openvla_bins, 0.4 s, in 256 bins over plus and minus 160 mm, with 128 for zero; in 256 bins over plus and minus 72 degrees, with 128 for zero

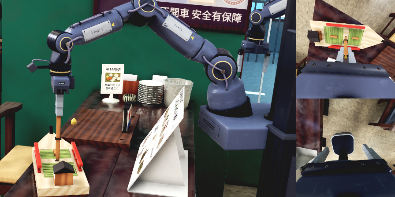R 448 -126 2062, -8 96 26, 97 1 26, 110. L -284 41 1525, -7 96 26, -27 -27 92, 11. Base. Camera 1433, 8 -96 -26

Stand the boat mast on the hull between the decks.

128 128 128 128 128 128 255 127 135 130 128 128 128 0 128 128 128
